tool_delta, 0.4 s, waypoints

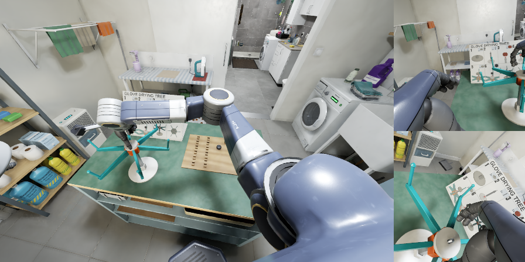R -298 422 389, 1 100 1, -49 0 87, 72, tips 15 3 124, 23 90 125, 6 90 125, -10 40 66, -21 39 60. L -543 363 159, 43 80 42, 28 32 -90, 96, tips 15 12 123, 21 -106 124, 4 -106 125, -13 -107 122, -28 -104 102. Base. Camera 1532, 0 69 73, 100 0 0

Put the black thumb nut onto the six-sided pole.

R474495492500500503476t500513500i500487500m500487500r500500500l500500500 L500500500500500500500 B500500500
